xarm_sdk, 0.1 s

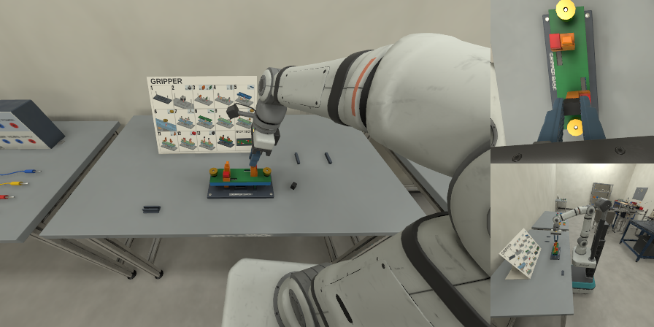R 378 163 144, -1 21 -98, 100 9 0, 18. Base. Camera 3 157 524, 68 6 -73, 8 -100 0
arm.set_servo_cartesian([377.5, 162.8, 144.2, 179.8, -11.9, 95.2])
arm.set_gripper_position(141)
base.move(0.0, 0.0, 0.0)

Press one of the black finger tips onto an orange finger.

arm.set_servo_cartesian([377.5, 162.8, 137.0, 179.8, -11.9, 95.2])
arm.set_gripper_position(62)
base.move(-0.1, 0.0, 0.0)
